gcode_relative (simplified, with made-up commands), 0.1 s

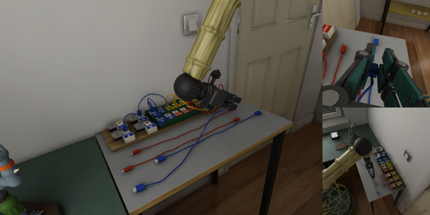R 589 -169 833, -9 -86 -51, -98 16 -9, 16. Base. Camera 182 390 1174, 76 -46 -46, -56 -82 -11

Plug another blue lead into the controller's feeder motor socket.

G91 G1 X7.8 Y4.9 Z6.5 A1.4 B-1.5 C-3.5 S0.1
